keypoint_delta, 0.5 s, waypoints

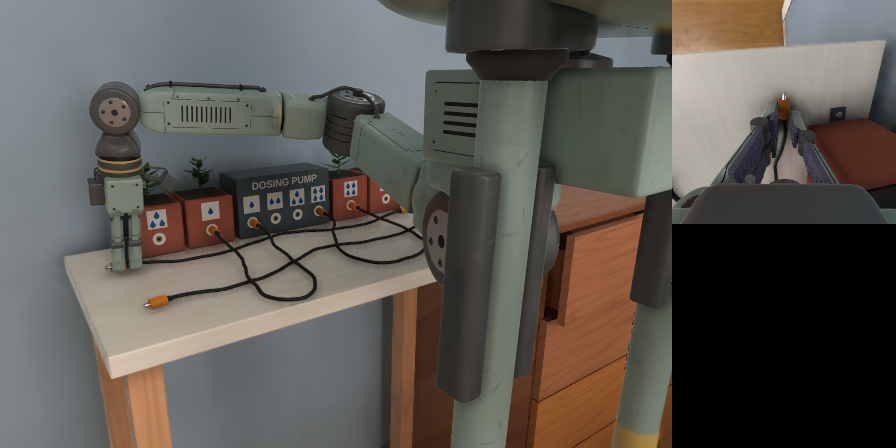R -351 292 810, -11 99 11, -47 -14 87, 13. Base. Camera 315, 0 28 96, 100 1 0

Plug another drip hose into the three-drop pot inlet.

R551472472423481530455483511 B500500500
